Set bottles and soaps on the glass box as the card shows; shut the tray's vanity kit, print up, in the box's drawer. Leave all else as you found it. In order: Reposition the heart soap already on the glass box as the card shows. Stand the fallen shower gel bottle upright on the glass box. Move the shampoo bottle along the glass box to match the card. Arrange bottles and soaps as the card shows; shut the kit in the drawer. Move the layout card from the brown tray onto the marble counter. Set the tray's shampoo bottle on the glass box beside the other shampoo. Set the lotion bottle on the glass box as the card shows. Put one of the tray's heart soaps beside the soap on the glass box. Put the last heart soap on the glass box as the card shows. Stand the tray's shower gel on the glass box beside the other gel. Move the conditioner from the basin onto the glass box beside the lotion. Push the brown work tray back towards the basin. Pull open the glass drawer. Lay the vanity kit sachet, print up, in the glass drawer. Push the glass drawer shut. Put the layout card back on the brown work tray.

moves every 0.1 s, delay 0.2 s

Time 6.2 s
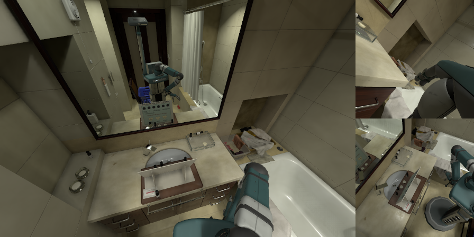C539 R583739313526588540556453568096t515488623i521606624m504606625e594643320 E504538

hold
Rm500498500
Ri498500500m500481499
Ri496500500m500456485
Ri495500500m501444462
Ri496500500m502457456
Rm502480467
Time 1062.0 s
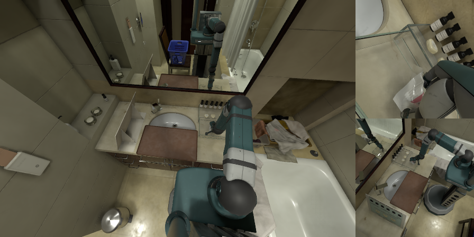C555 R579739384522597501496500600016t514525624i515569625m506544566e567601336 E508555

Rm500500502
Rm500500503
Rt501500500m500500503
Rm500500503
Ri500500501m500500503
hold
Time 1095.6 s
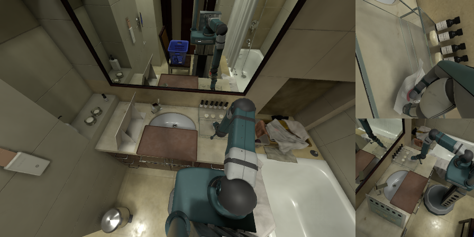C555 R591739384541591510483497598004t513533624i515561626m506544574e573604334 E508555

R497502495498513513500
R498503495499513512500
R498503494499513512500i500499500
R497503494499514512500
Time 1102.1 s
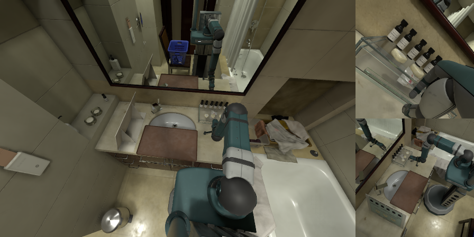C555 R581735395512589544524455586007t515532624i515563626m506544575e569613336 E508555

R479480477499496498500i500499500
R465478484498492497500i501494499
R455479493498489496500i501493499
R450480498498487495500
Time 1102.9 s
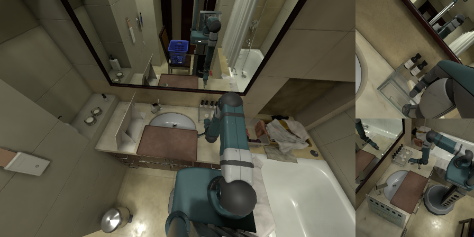C555 R552719387510590543496457590014t515526624i515567625m507544575e551595336 E508555

R448479498498486496500
R448479498499486496500
R448480498499486495500
R448481498499486495500
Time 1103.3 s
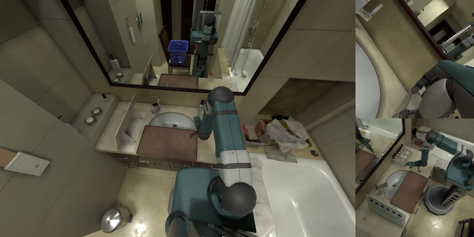C555 R533711386508590542477460589022t515521624i515573625m507544575e538585333 E508555

R447480498500486495500
R447479498500486495500
R448479497500486495500
R448480497500487496500
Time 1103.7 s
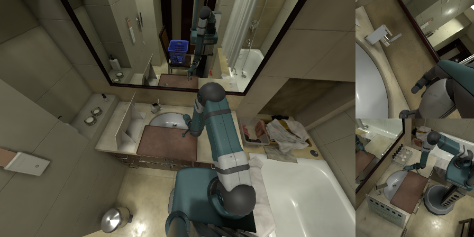C555 R509701385506590543454464581023t515520624i515573625m507544575e526576327 E508555

R448480498500487496500
R448480498500487495500
R449480497500487495500
R448480497501488496500
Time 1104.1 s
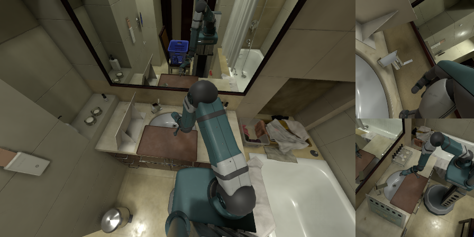C555 R490694385504589544439467572023t515520624i515573625m507544575e517570319 E508555

R448480497501488496500
R448480497501488495500
R448479497501488495500
R448479496502489496500
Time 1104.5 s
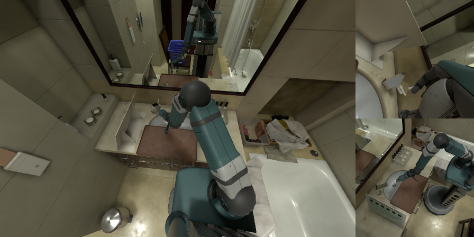C555 R469686384503589546425471559023t515520624i515573625m507544575e510565312 E508555

R449480496502489496500
R449480497502489496500
R448480497502489496500
R449480497502490496500
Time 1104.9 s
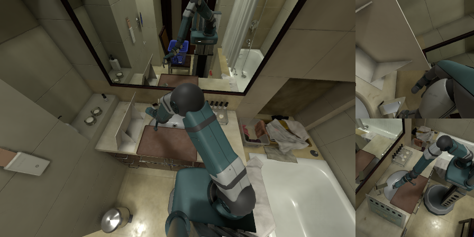C555 R447677383501587549414476545023t515520624i515573625m507544575e504564307 E508555

R449480496502490496500
R449479496502490496500
R449480496502491496500
R452481497502491497500
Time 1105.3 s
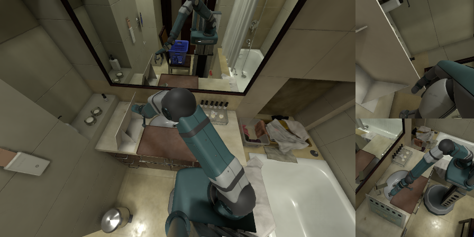C555 R426668382499586551407481531023t515520624i515573625m507544575e498566303 E508555

R457483497502492497500
R468487497502494498500
R478491498501496499500
R489495499
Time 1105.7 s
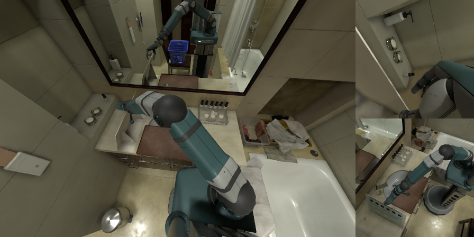C555 R407661382498585553403485519023t515520624i515573625m507544575e492571302 E508555

R496498499
hold
hold
R500507502501499500500
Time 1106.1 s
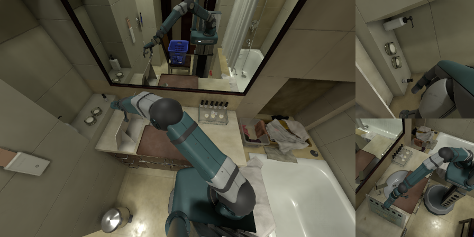C555 R403659381497584554402486517023t515520624i515573625m507544575e491572302 E508555

R500514506502499499500
R500521508503499499500
R500524508504499500500
R501525505503499500500
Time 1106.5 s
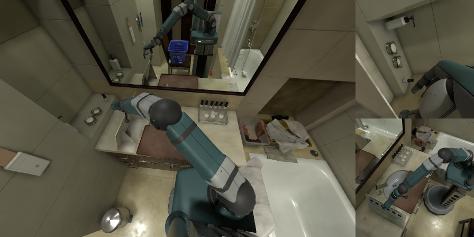C555 R402663383497583555402487515023t515520624i515573625m507544575e489576303 E508555

R501522503t501504500i500496500
R501517502501500500500
R501514501i500495500
R500509500t500503501i500495500
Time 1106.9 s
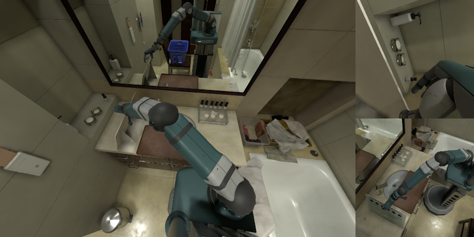C555 R403673385497582558402486514020t515522624i515572625m507544575e488582306 E508555

R500503500t500503501i500495500
Rt500503500i500495500
Rt500505500i500495500
Rt500505500i500495500
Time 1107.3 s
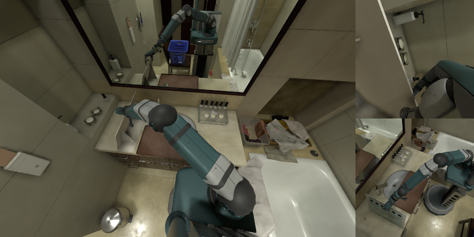C555 R403676385497581558402486514014t515526625i515566625m507544575e487583306 E508555

Ri500495500
Rt499505500i500495500
Rt500505500i501495500
Rt500505500i501495500
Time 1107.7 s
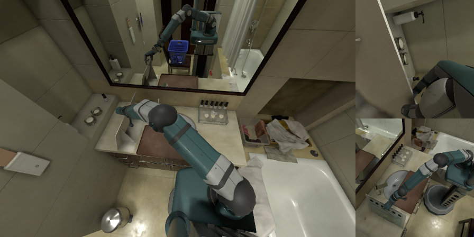C555 R403676385497581558402486514005t515531625i516559626m507544575e487583306 E508555

Rt500505500i501495500
Rt500505500i501495500
Rt499505500i500495500
Rt500502499i500498499
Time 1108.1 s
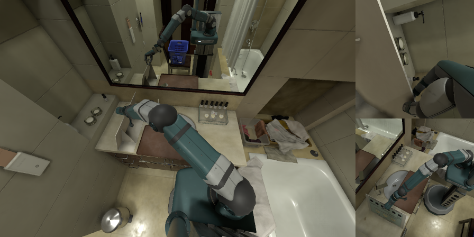C555 R403676385497581558402486514000t515536625i517555626m506544575e487583306 E508555

Rt501506497i501494497m500500498
Rt501510496i501492496m500500497
Rt501512496i501492497
Rt501513496i501494497m500500497
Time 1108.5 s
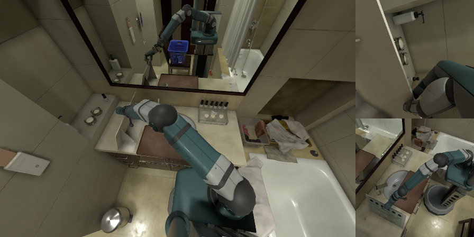C555 R403676385497581558402486514000t515536625i517551625m506544574e487583306 E508555

Rt501512496i501495497m500500497
R499499500i501495497m500500497
R498498500
R496495501m500500497
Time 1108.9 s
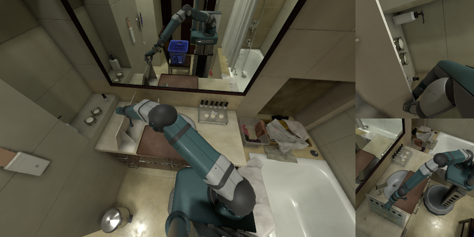C555 R403676385497581558402486514000t515536625i517549625m507544569e487583306 E508555

R495492501500499500500
R494488499
R494485496499500501500i501495497m500500497
R495481491497501501500
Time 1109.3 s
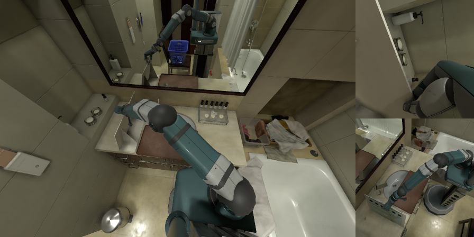C555 R401673385496581558402486513000t516536625i517549625m507544567e487583306 E508555

R495478487496501502500
R495477482494502503500m500501498
R496476479493503503500
R499476476491505504500
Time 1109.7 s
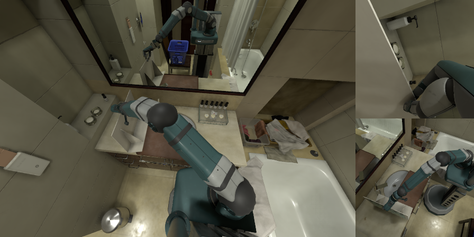C555 R398665380495584553403484516000t514537624i517549625m507544564e488577302 E508555

R503476475489506505500
R508479473488508505500
R513482473487509506500
R518485475486511506500
